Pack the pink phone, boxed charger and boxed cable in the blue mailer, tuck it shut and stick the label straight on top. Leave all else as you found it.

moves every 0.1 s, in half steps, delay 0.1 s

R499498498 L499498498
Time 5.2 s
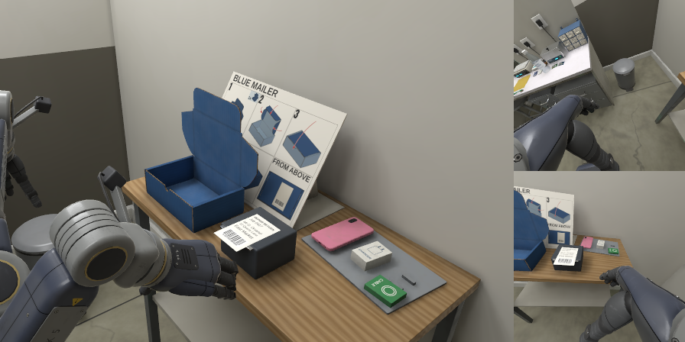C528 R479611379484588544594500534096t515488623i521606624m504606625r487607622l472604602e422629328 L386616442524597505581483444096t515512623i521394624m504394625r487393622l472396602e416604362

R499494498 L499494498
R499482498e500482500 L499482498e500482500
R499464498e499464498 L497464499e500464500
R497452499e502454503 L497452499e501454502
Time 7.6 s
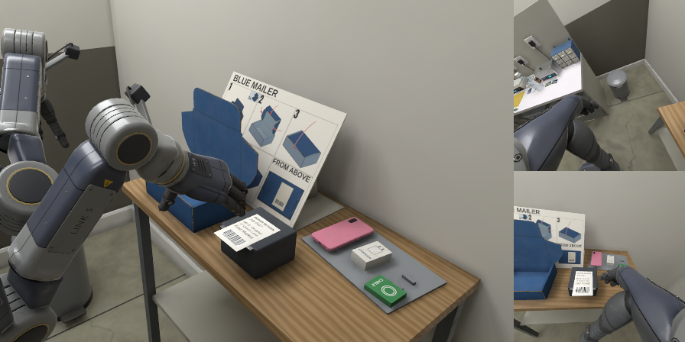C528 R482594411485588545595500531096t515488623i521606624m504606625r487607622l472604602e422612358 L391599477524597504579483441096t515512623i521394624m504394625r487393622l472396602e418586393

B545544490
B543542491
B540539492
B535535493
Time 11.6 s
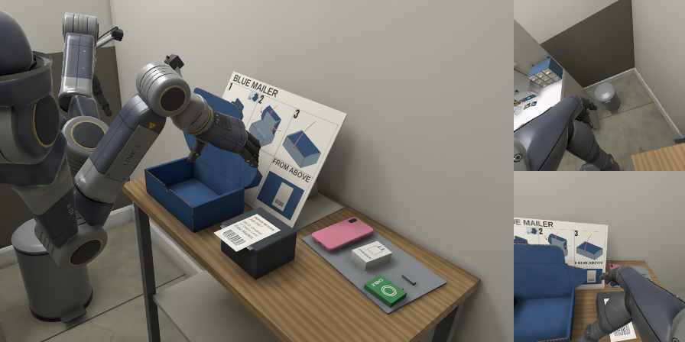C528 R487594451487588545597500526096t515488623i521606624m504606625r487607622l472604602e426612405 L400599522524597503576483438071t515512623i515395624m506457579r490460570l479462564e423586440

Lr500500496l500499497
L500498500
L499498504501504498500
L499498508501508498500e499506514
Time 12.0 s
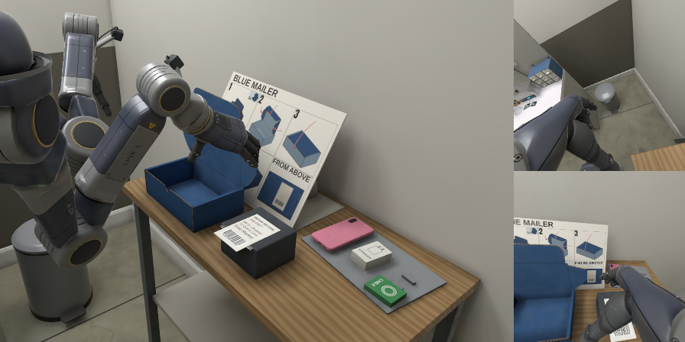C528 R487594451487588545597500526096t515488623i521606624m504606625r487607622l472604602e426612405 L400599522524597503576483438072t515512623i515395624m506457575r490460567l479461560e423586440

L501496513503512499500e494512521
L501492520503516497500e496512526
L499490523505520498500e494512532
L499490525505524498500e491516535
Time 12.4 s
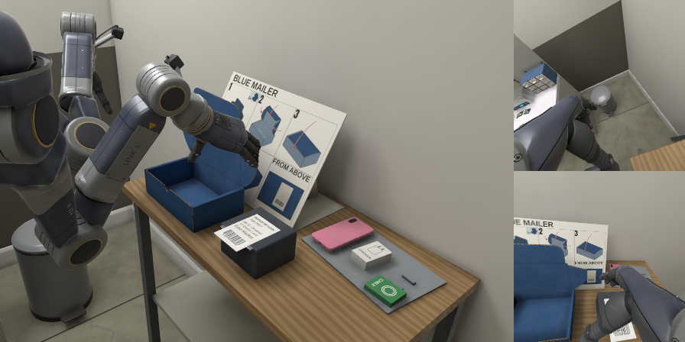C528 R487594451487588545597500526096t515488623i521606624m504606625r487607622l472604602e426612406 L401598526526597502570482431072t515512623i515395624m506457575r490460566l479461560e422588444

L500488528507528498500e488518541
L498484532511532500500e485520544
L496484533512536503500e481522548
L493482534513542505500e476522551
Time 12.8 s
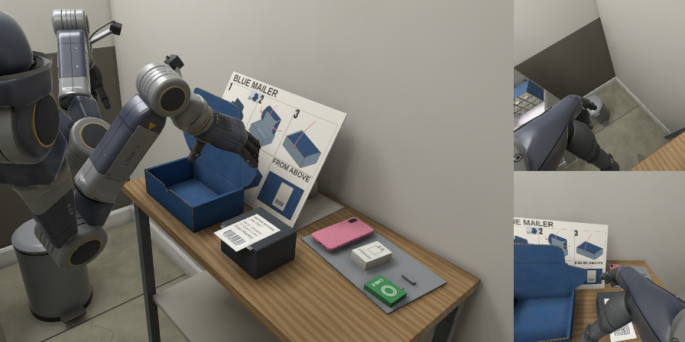C528 R487594451487588545597500526096t515488623i521606624m504606625r487607622l472604602e426612405 L401595532527596501553486416072t515512623i515395624m506457575r490460566l479461560e420592453

L491480535516546508500e471524553
L489480532517548511500e464526553
L486482529520552514500e459528550
L485484526522556520500e451528547
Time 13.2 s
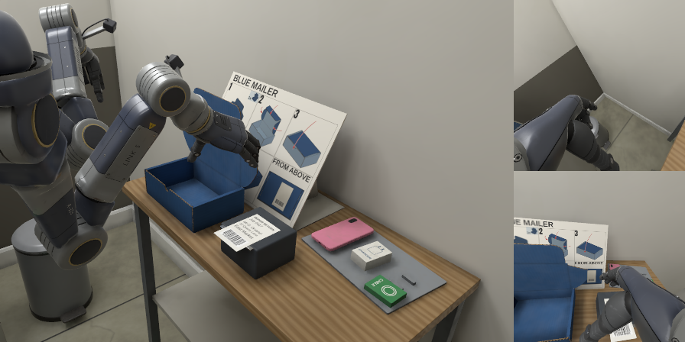C528 R487594451487588545597500526096t515488623i521606624m504606625r487607622l472604602e426612406 L398591541519598504516501401072t515512623i515395624m506457575r490460566l479461560e411599468

L482486523523560524500e448528546
L480488518524562527500e442526544
L482486514526562527500e438526538
L485486511528564528500e436524533
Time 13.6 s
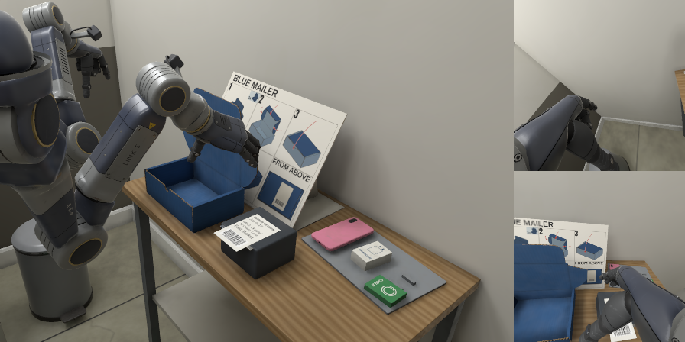C528 R487594451487588545596500526096t515488623i521606624m504606625r487607622l472604602e426612406 L395588546506599514474515405072t515512623i515395624m506457575r490460566l479461560e401603476

L491482507530564527500e434522530
L495480502533562526500e436520526
L499482497533562526500e436516522
L503486493532562523500e433514517
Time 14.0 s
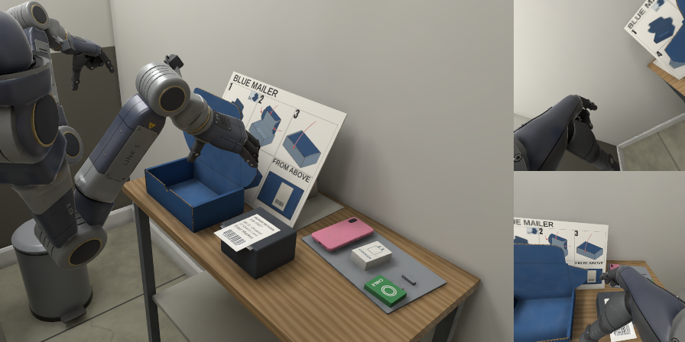C528 R487594452487588545596500526096t515488623i521606624m504606625r487607622l472604602e426612406 L392585549496593536429523433072t515512623i515395624m506457575r490460566l479461560e387608483

L507490492529556520500e433512512
L512494496522546515500e436510509
L517500500515538510500e437506507
L519506501510532506500e437504503
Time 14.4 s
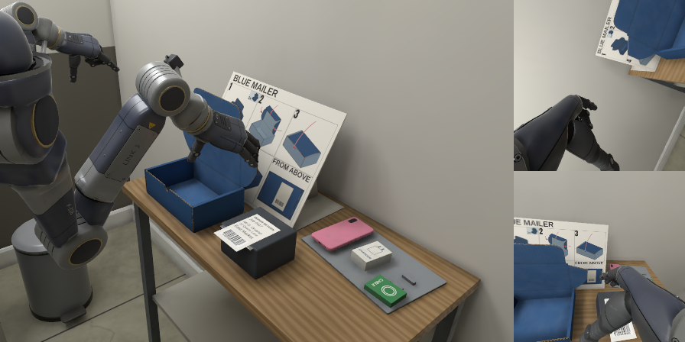C528 R487593451487588545596500526096t515488623i521606624m504606625r487607622l472604602e426612406 L394582550501583556405519474072t515512623i515395624m506457575r490460566l479461560e372611486

L518514498506528502500e439504497
L517522494501526498500e443504493
L514526491497524497500e446504490
L511530487495522496500e447502488
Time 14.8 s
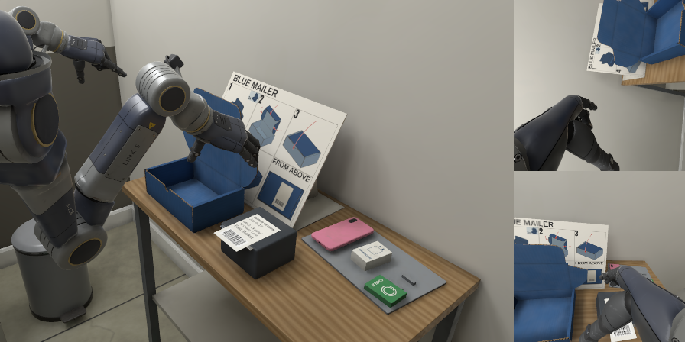C528 R487594452487588545596500526096t515488623i521606624m504606625r487607622l472604602e426612405 L398585550512581558401517497072t515512623i515395624m506457575r490460566l479461560e359612485

L511532483493520495500e451502483
L510532480490518494500e454502480
L506532479488516491500e459500479
L504532478488512491500e462502476
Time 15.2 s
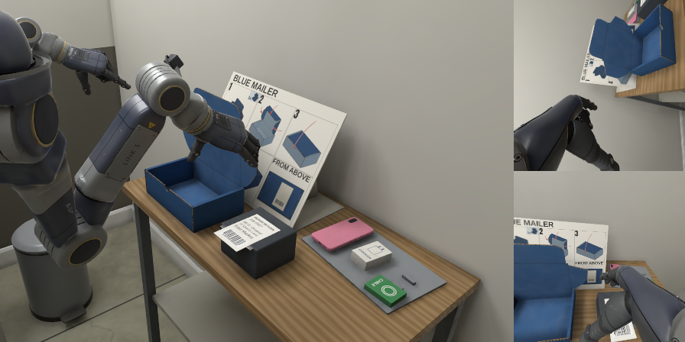C528 R487593452488588545597500526096t515488623i521606624m504606625r487607622l472604602e426612405 L401593546523583550403520511072t515512623i515395624m506457575r490460566l479461560e347612482

L504530478487510490500e466502478
L504528478487510489500e470500478
L502526479487508489500e475500477
L502522479487506490500e478500480
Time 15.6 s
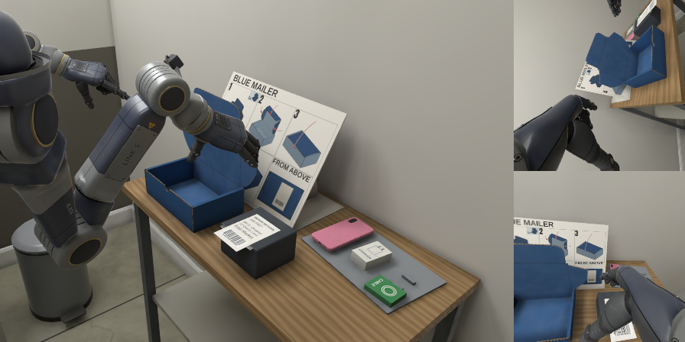C528 R487594452487588545596500526096t515488623i521606624m504606625r487607622l472604602e426612406 L403600542534585540406529517072t515512623i515395624m506457575r490460566l479461560e340613476

L501518481488504491500e481500482
L500516483490504492500e483500483
L501514486490502492500e487500484
L501510487492502493500e490500487
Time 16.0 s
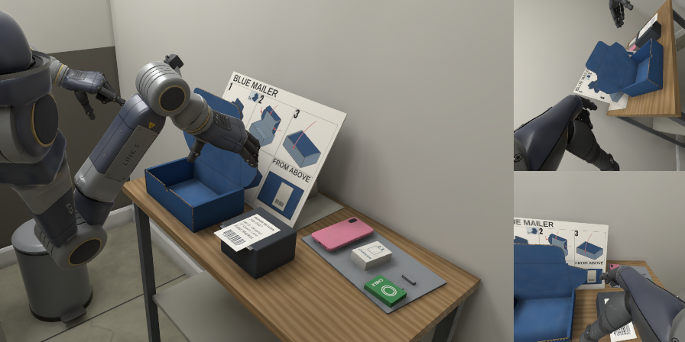C528 R487594452487588545597500526096t515488623i521606624m504606625r487607622l472604602e426612405 L404605538542586531409538518072t515512623i515395624m506457575r490460566l479461560e335613472

L500506489494502493500e491500490
L499506491495500496500e494500493
Le495500496
L500500496498500499500
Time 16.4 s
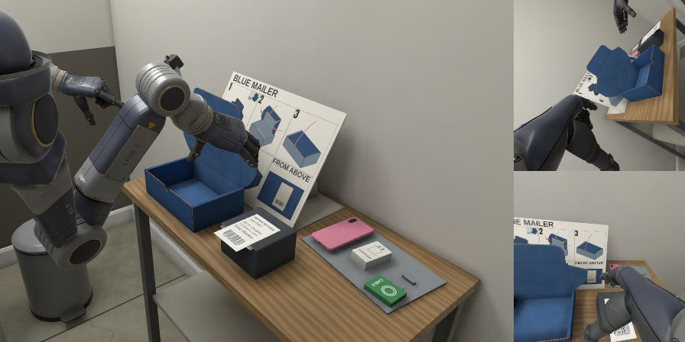C528 R487594452487588545597500526096t515488623i521606624m504606625r487607622l472604602e426612406 L404607535546585526411543516072t515512623i515395624m506457575r490460566l479461560e333613469

hold
hold
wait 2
L500498496
L500496494
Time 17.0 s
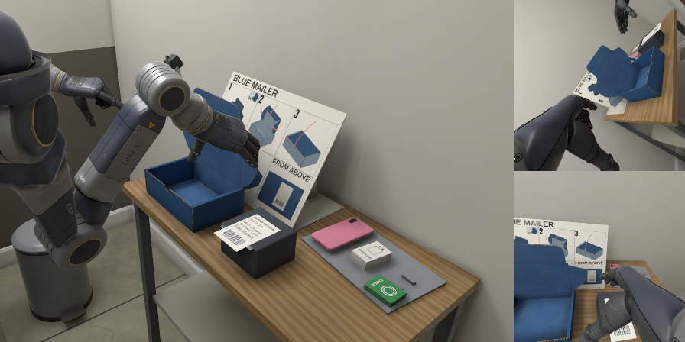C528 R487594452488588545597500526096t515488623i521606624m504606625r487607622l472604602e426612406 L404607535546585525411543516072t515512623i515395624m506457575r490460566l479461560e333613469

hold
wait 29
Ri499500500m500490500r500497501
Ri497500500m500466493r500476499l501488505
Ri495500500m501445471r501442481l505457504
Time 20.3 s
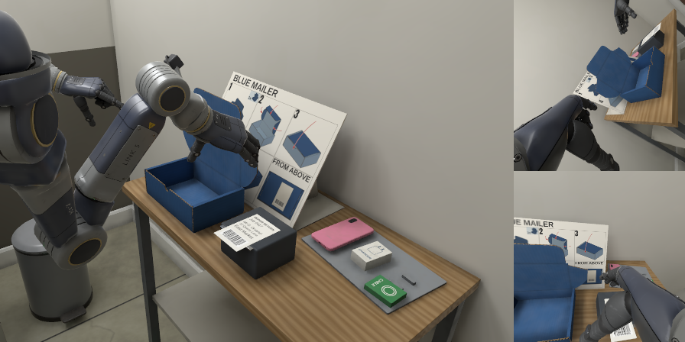C528 R487594452488588545597500526096t515488623i521606624m504604625r487606622l472604602e426612406 L404607535546585525411543516072t515512623i515395624m506457575r490460566l479461560e334613469

Ri495500500m502451457r502440455l507437480
Rm502474462r502463451l505450456
Rm501492480r501489468l503478458
Rm500498493r501499489l501498478
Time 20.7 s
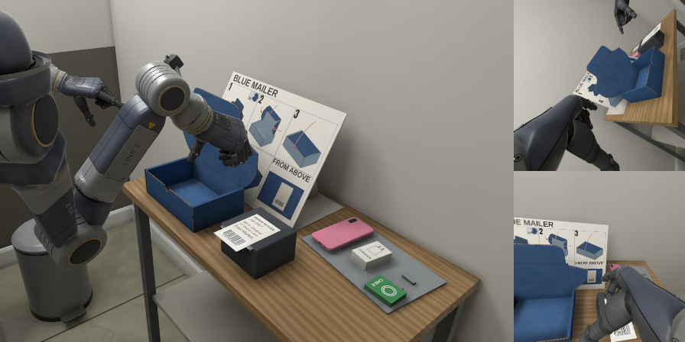C528 R487594452488588545597500526072t515488623i515605624m506545585r489540581l478540585e426612406 L404607535546585525411543516072t515512623i515395624m506457575r490460566l479461560e334613469

Rm500500495l500502493
Rm500500496r501500498l500501496
Rr500501495
R505500498501498498500t500503501i500492502r500501496
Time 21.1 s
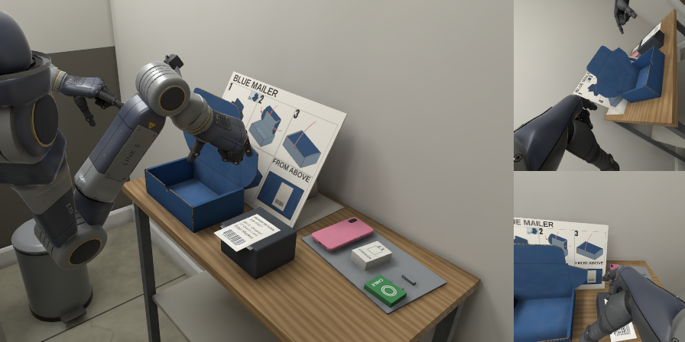C528 R487594452488588545597500526072t515488623i515605624m506544575r490539570l478539561e426612406 L404607535546585525411543516072t515512623i515395624m506457575r490460566l479461560e334613469

R536508501497486490500t500505502i500491502
R569518504492472482500i500493501
R572514503490464477500t500505501
R559506502491462475500t500504501i500497501m500500499
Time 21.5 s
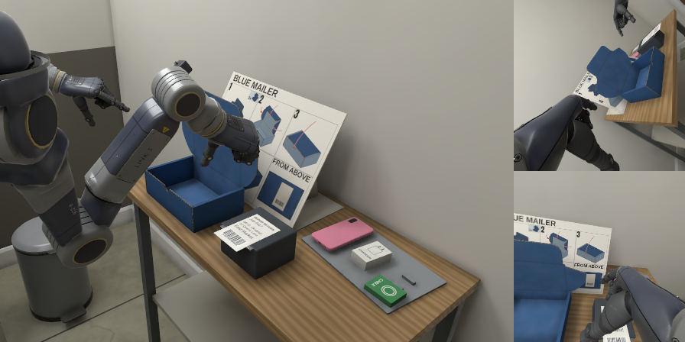C528 R495596452489590541593495537063t515492624i515597626m506543575r490540566l479539560e430611407 L404607535546585525411543516072t515512623i515395624m506457575r490460566l479461560e334613469

R554502504491462475500t500510502i500491502m500500497r500500498l500501498
R557502503491464475500t500501500i500499500m500500499r499500500l500500499
R563502503492464476500t500504501i500495500r500500499
R568502503492464476500t500510501i500490500m500500498r500500497l501500498
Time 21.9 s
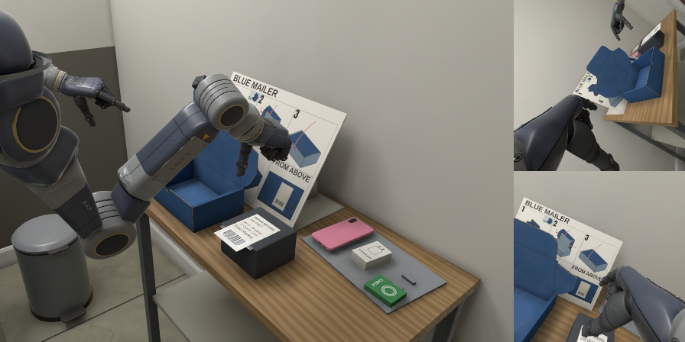C528 R508597453496595531576483563052t515499626i515591627m506544573r490540565l478539559e440608410 L404607535546585525411543516072t515512623i515395624m506457575r490460566l479461560e334613469

R568502503491464475500t500516501i501484500m500500497
R566502502491464475500t500496498i500509499m500500502r500500501l500500501
R566502502492462476500m500500503r500500502l500500502
R566502502492462476500e554470504
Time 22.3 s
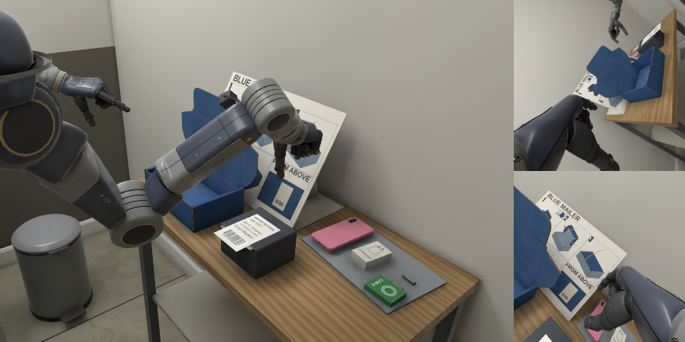C528 R524598454505597524551476583039t515509626i516582627m506543571r490540563l479539557e452604412 L404607535546585525411543516072t515512623i515395624m506457575r490460566l479461560e334613469

R561506503491464473500t500495499r500500501e549472502
R557510503491464473500
R551518501491464475500
R545524500491464475500
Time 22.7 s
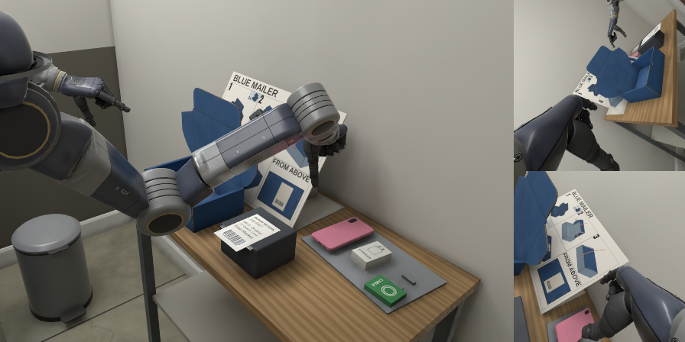C528 R538600456517596521519476595058t515497624i515597626m506544574r490540566l479539559e464597412 L404607535546585525411543516072t515512623i515395624m506457575r490460566l479461560e334613469

R539532500491464475500
R534542501491464475500
R526552499491464475500
R520558499492462476500
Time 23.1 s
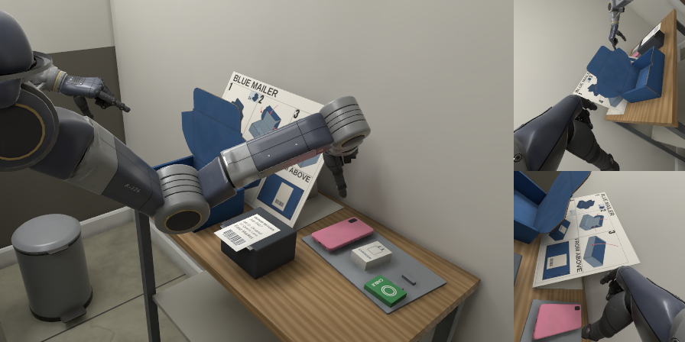C528 R548607456530593520488483598058t515497624i515597626m506544574r490540566l479539559e472594408 L404607535546585525411543516072t515512623i515395624m506457575r490460566l479461560e334613469

R513564499492462476500
R510566497491464475500
R507570498492468477500
R505568498494474483500
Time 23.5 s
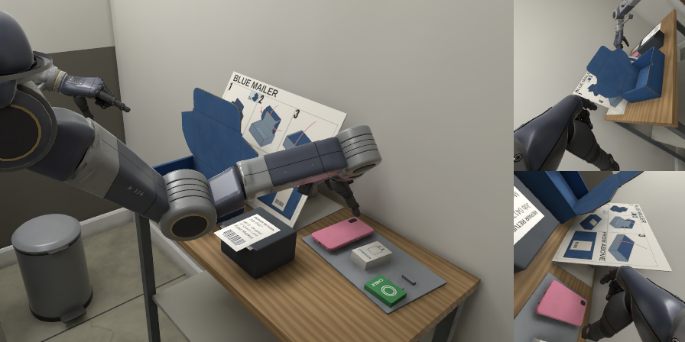C528 R552622457540588524458495591058t515497624i515597626m506544574r490540566l479539559e475594404 L404607535546585525411543516072t515512623i515395624m506457575r490460566l479461560e334613469

R503544497495486490500
R501514496
hold
hold
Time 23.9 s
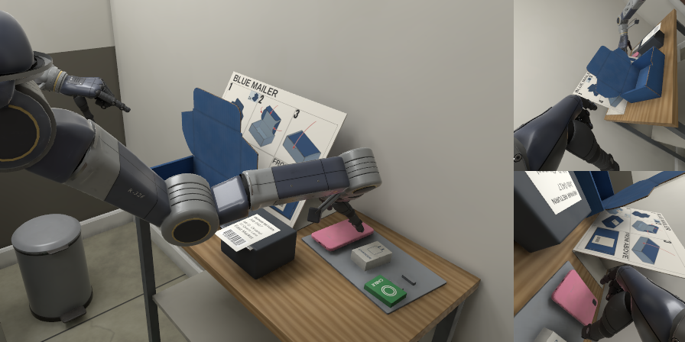C528 R554631457545586526447502585058t515497624i515597626m506544574r490540566l479539559e476595402 L404607535546585525411543516072t515512623i515395624m506457575r490460566l479461560e334613469

R498498499
hold
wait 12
R499516497500498500500
R501532498500496500500
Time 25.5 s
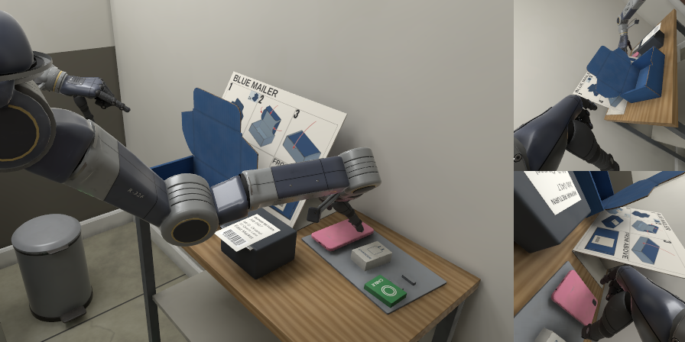C528 R554631457545586526447502585058t515497624i515597626m506544574r490540566l479539559e476595402 L404607535546585525411543516072t515512623i515395624m506457575r490460566l479461560e333613469

R503536499500496500500
R502532501
R502526501
R502520501
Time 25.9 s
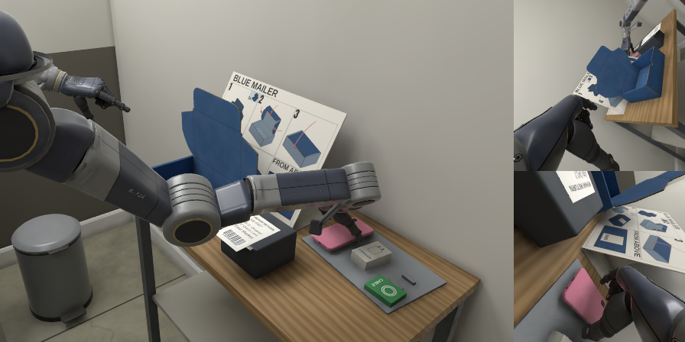C528 R554639457544586527445502584058t515497624i515597626m506544574r490540566l479539559e477594401 L404607535546585525411543516072t515512623i515395624m506457575r490460566l479461560e333613469

R500510500
hold
hold
R499498497
Rt500504500i500497500
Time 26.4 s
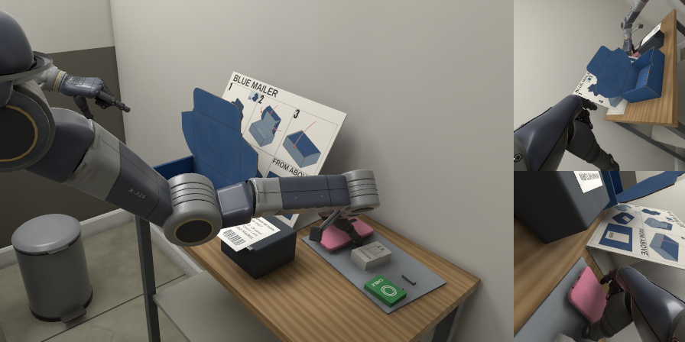C528 R555642457544586527445502584057t515498624i515596626m506544574r490540566l479539559e477594401 L404607535546585525411543516072t515512623i515395624m506457575r490460566l479461560e334613469

Rt500506500i500496500
Ri500496500
Rt500505500i500496500
Rt500505500i500496500
Rt500505500i500496500
Rt500505500i500496500
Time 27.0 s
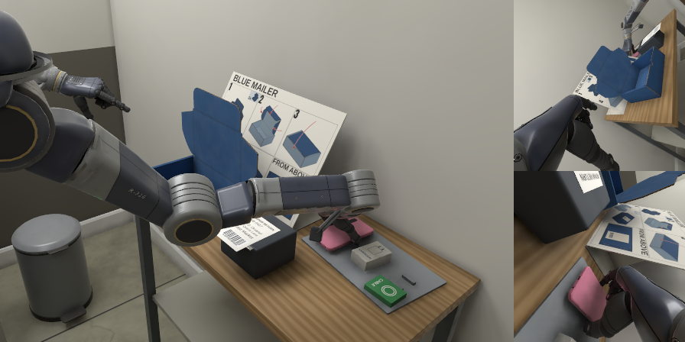C528 R555642457544586527445502584046t515506624i515590626m506544574r490540566l479539559e477594401 L404607535546585525411543516072t515512623i515395624m506457575r490460566l479461560e333613469

Rt500505500i500496500
Rt499500500i500501500
Rt500512500i500488500m500500499r500500499
Rt502526497i502474498m500500497r500500497l500500498
Rt503537493i503463493l501500497
Rm500500497r500500497
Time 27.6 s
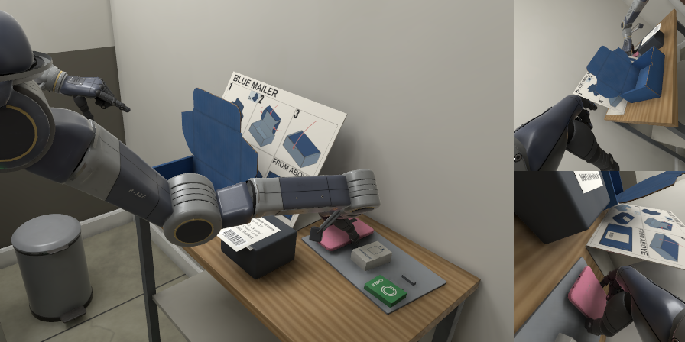C528 R555642457544586527445502584041t515509624i515586626m506544572r490540564l479539558e477594401 L404607535546585525411543516072t515512623i515395624m506457575r490460566l479461560e333613469

Rt502537492i503463492m500500497r500500497l501501498
Rm500500497r500500497l500500498
Rm500500497r500500497l500500498
Rm500500497r500500497l500500498
hold
Rm500500497r500501498l500501498
hold
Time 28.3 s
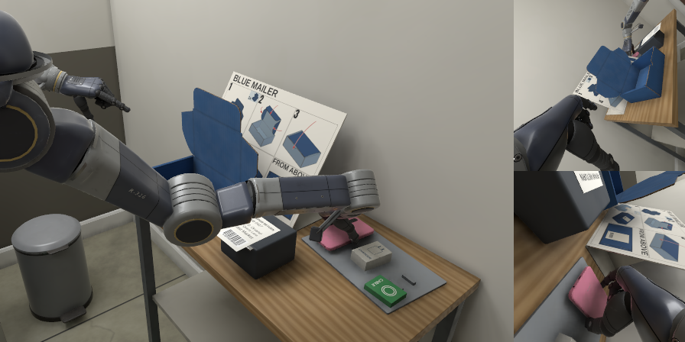C528 R555642457544586527445502584040t515510625i514586625m506544566r490540558l479540553e477594401 L404607535546585525411543516072t515512623i515395624m506457575r490460566l479461560e333613469

hold
Rm500501498r499501499l500501499
R497492497
R491462494
R481430488500504500500t501537492r500501499
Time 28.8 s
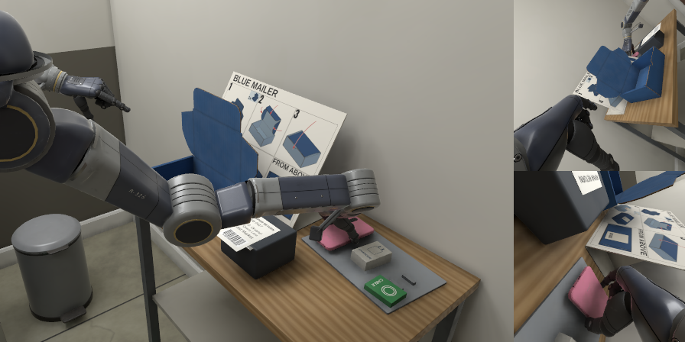C528 R554641457544586527445502584040t515510625i514586625m506545563r490542557l478541552e477594401 L404607535546585525411543516072t515512623i515395624m506457575r490460566l479461560e333613469

R462426476500514500500e458532509
R441438468500522500500
R430442460500526500500
R425440456501528503500
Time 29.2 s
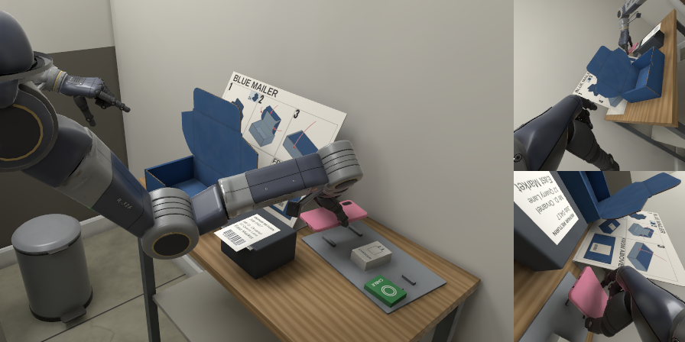C528 R545625451547585521456502590040t515510625i514586625m506545563r490542556l478541551e468602401 L404607535546585525411543516072t515512623i515395624m506457575r490460566l479461560e333613469

R423442455501528503500
R421442454500528500500
R423440455499530502500
R424442459499530502500
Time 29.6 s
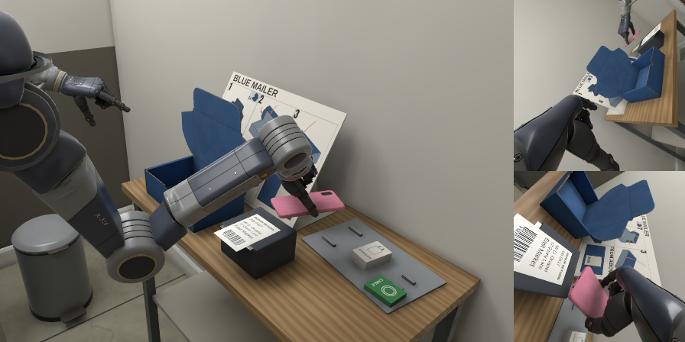C528 R528612441551585511476502597040t515510625i514586625m506545563r490542556l478541551e454611397 L404607535546585525411543516072t515512623i515395624m506457575r490460566l479461560e333613469

R424450474500528500500
R424458492501528503500
R426468514501530503500e463508502
R428476536500530500500
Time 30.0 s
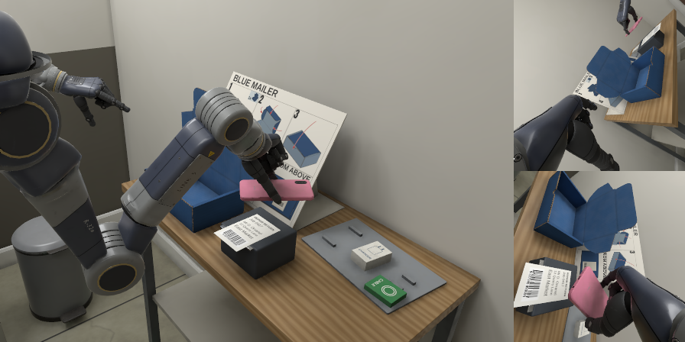C528 R511602437551586500498501600040t515510625i514586625m506545563r490542556l478541551e445615394 L404607535546585525411543516072t515512623i515395624m506457575r490460566l479461560e333613469

R431486557500528500500
R431494572500528500500
R432498581499528502500
R432496585502528501500
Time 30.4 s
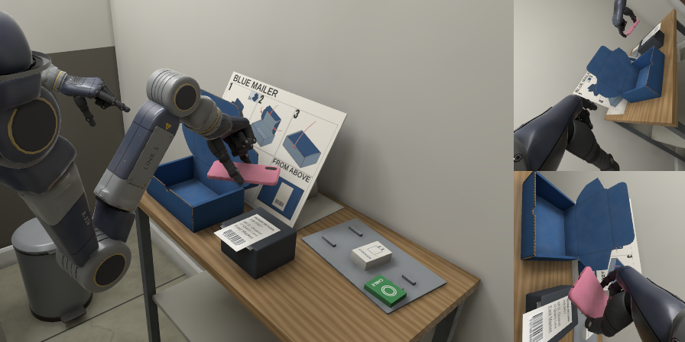C528 R495600450550586488520501598040t515510625i514586625m506545563r490542556l478541551e438615396 L404607535546585525411543516072t515512623i515395624m506457575r490460566l479461560e333613469

R431498583502530501500t500537492i505463493r500501500
R431498583502530501500
R434498581502528501500 L499498497
R436500580502528501500e471468557
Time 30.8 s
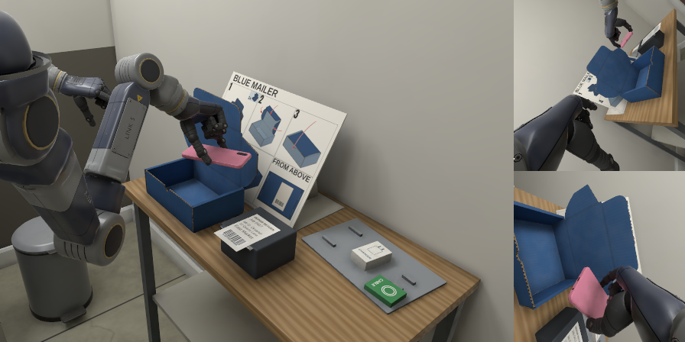C528 R480599469546586478542501591040t512510624i516586626m506545563r490543556l478541551e434612405 L404607535546585525411543516072t515512623i515395624m506457575r490460566l479461560e333613469

R441510574502528501500
R448520566502528501500t505536492
R462540558500528500500
R471564553502528501500
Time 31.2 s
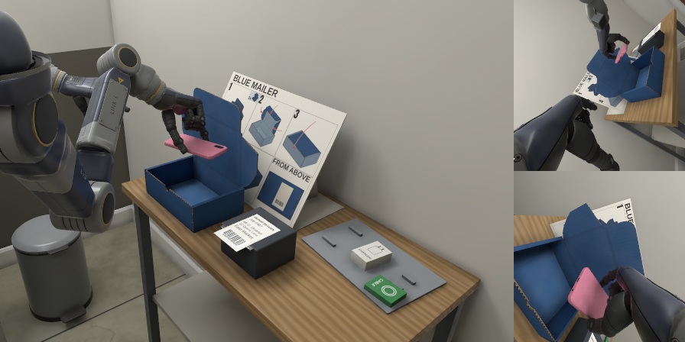C528 R467603485540586469561500579040t512510624i516586626m506545563r490543556l478541551e428604417 L404607535546585525411543516072t515512623i515395624m506457575r490460566l479461560e333613469

R480584546503528499500
R490592537503526499500
R496564520502518501500
Rt505537492
